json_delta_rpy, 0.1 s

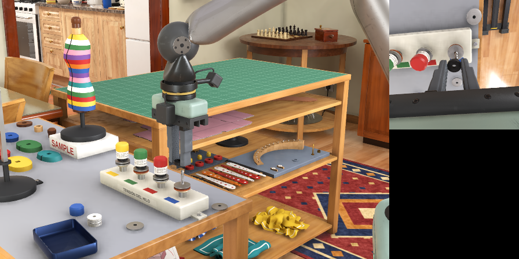R 518 137 111, 0 0 -100, -87 50 0, 22. Base. Camera 207 1084 465, 27 -92 -29, -96 -28 0

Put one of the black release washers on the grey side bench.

{"arm": {"position": {"x": 13.2, "y": 1.8, "z": -2.0}, "grip": 0.00}}
